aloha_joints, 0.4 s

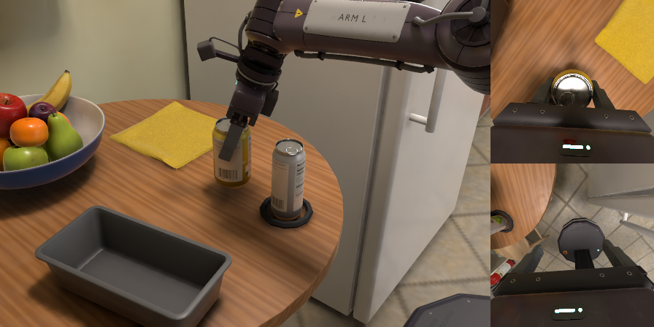R joints 7 -7 -45 101 1 -111 44, 370 69 228, 0 0 -100, 0 -100 0, 110. L joints 7 36 -14 85 -47 -59 94, 508 358 104, 29 18 -94, 52 -85 0, 65. Torso joints 872. Camera 0 948 563, 53 -65 -54, -78 -62 -1
[0.131, 0.631, -0.248, 1.480, -0.821, -1.038, 1.644, 0.60, 0.130, -0.117, -0.780, 1.756, 0.022, -1.930, 0.766, 1.00, 0.872]

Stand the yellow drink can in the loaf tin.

[0.085, 0.692, 0.021, 1.515, -1.102, -1.032, 1.770, 0.51, 0.129, -0.117, -0.780, 1.757, 0.022, -1.930, 0.766, 1.00, 0.872]
